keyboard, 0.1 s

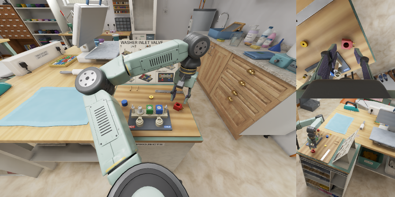R 159 342 368, 0 100 0, 86 0 -52, 51. Base. Head 0 43. Camera 434, 0 68 73, 100 0 0

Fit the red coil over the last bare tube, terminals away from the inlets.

> d1 f5 e1
